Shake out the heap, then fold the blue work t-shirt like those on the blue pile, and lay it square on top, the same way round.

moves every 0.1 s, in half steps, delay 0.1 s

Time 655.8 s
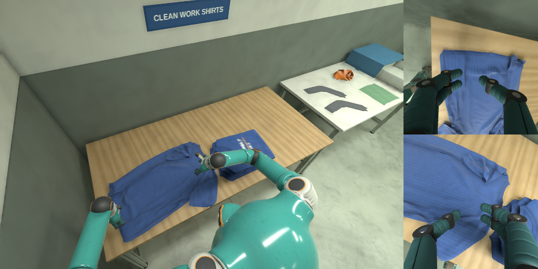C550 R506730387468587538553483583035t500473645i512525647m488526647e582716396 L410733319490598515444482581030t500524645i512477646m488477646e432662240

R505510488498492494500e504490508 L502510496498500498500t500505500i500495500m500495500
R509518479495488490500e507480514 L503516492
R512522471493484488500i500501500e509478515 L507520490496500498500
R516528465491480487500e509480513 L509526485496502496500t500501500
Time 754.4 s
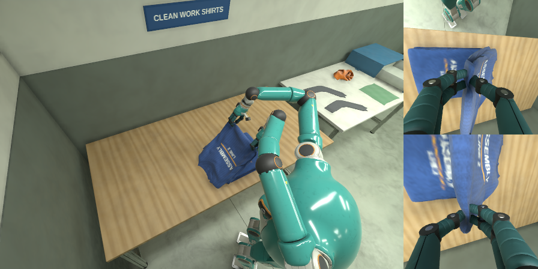C550 R555709450472596497415474455002t500483645i512503646m488502646e647658453 L579707404475597492415474455002t500505644i512487646m488486646e566647341

R485500491 L487500491 B496494498
R485498487 L485498489 B496493498
R483498487 L483500489 B496493497
R479500487500498500500 L481500489498498500500 B495492497
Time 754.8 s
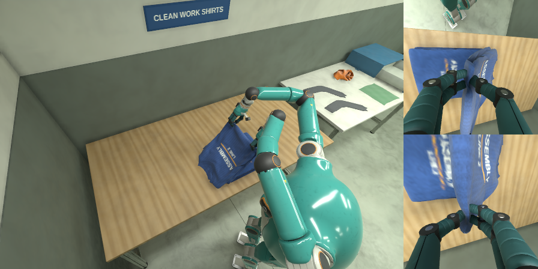C550 R556709450472596497415474455002t500483645i512503646m488502646e647660456 L579707405476597492414475455002t500505644i512487646m488486646e565646341

R477500485 L481500485 B495491497
R479500485 L481498485 B495491497
R477500483 L479498485500498500500 B494490497
R475500482500498500500 L475500484 B494490496
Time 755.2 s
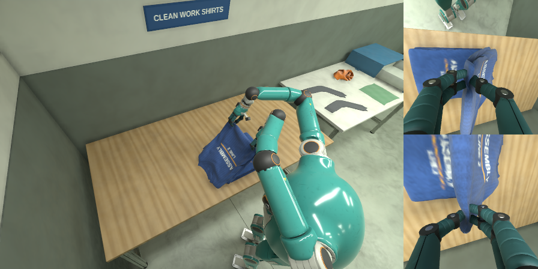C550 R556709451472596497415474455002t500483645i512503646m488502646e646663459 L579707405476597491415474455002t500505644i512487646m488486646e564645342

R473500482 L477500481 B494489496
R471500480e470506502 L475500482 B493489496
R471500480500498500500 L473498482500498500500 B493488496
R471498480 L475498480 B493487496
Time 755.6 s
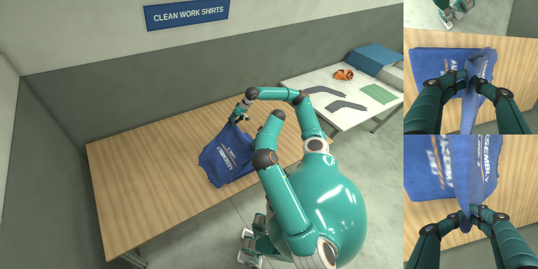C550 R555709450472596497415474455002t500483645i512503646m488502646e645665463 L579707405476597491414474455002t500505644i512487646m488486646e563643343

R469500478500498500500 L473500480500498500500 B493487496
R469500478 L469500482 B492487495
R469500478500498500500 L469498480500498500500 B492487495
R466498476 L471498478 B492486495
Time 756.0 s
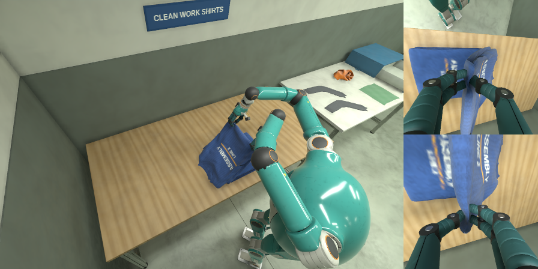C550 R555709451473596497415474455002t500483645i512503646m488502646e644667467 L579707405476597491414475455002t500505644i512487646m488486646e562642343

R464500476500498500500 L469500478500498500500 B492486495
R464500476 L467500478498498500500 B492486495
R464500476500498500500 L468500476498498500500 B491485495
R464498474 L468500476500498500500 B491485495
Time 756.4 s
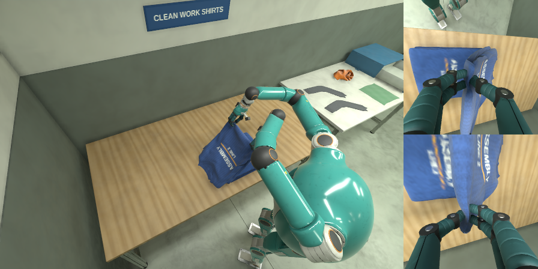C550 R555709451473596497415474455002t500483645i512503646m488502646e643669470 L579707405476597491414474455002t500505644i512487646m488486646e562641344

R466498474500498502500 L469500478500498500500 B491485495
R464500474 L466498476500498500500 B492485495
R462500476500498500500 L466498476500498500500 B492485495
R462500474 L466500476500498500500 B491485494
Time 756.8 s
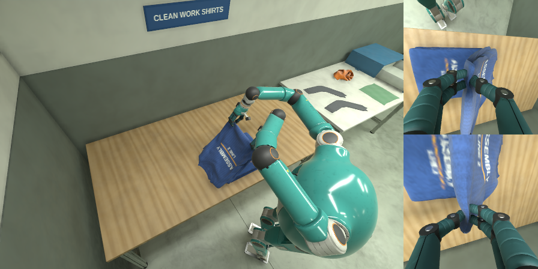C550 R555709451472596497415474455002t500483645i512503646m488502646e642670472 L579707405476597491415475455002t500505644i512487646m488486646e562640344

R464498474500498500500 L466500476500498500500 B491485494
R466498474 L468498476500498502500 B491485495
R464500474500498500500 L467500478500498502500 B491485495
R462500476e463494484 L467500478498498500500 B491486495
